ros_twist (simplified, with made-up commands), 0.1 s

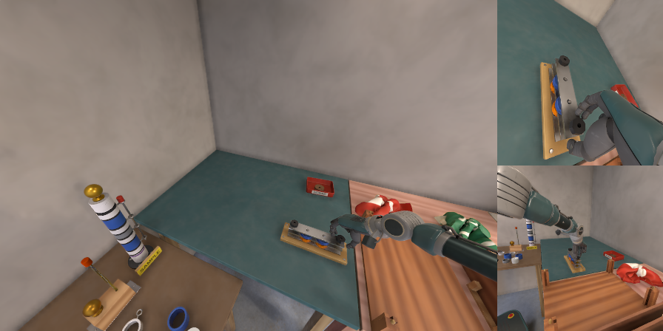R 489 -361 870, -2 0 -100, 88 47 -2, 44, tips 15 17 124, 24 76 125, 6 77 125, -10 41 66, -21 39 60. Base. Camera 140 -7 1453, 82 -1 -57, -2 -100 0

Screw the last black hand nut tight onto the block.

twist: {linear: {x: 0.000, y: 0.000, z: 0.000}, angular: {x: 0.04, y: -0.02, z: 1.24}}
gripper: {position: 0.041}
thumb: {thumb_x: -0.001, thumb_y: 0.030, thumb_z: 0.000}
index: {index_x: -0.003, index_y: -0.028, index_z: 0.000}
middle: {middle_x: -0.001, middle_y: -0.021, middle_z: -0.001}
ring: {ring_x: 0.000, ring_y: 0.000, ring_z: 0.000}
little: {little_x: 0.000, little_y: 0.000, little_z: 0.000}
cmd_vel: {linear: {x: 0.000, y: 0.000}, angular: {z: 0.00}}
